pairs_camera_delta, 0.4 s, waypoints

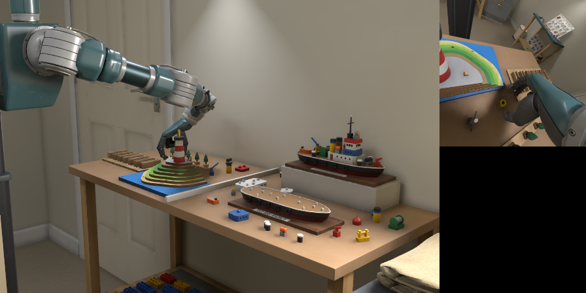R -159 36 1854, 1 98 20, -100 0 4, 41, tips 15 19 124, 24 74 125, 6 75 125, -10 40 66, -21 39 59. Base. Camera 1279, 0 -98 -21

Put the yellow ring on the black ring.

position x=+1 y=+13 z=+0 rotation rx=+0.0 ry=+0.3 rz=-0.1 grip=-8 thumb thumb_x=+0 thumb_y=+5 thumb_z=+0 index index_x=+0 index_y=-4 index_z=+0 middle middle_x=+0 middle_y=-4 middle_z=+0 ring ring_x=+0 ring_y=+0 ring_z=+0 little little_x=+0 little_y=+0 little_z=+0 | base forward=+0 left=+0 turn_left=+0.0
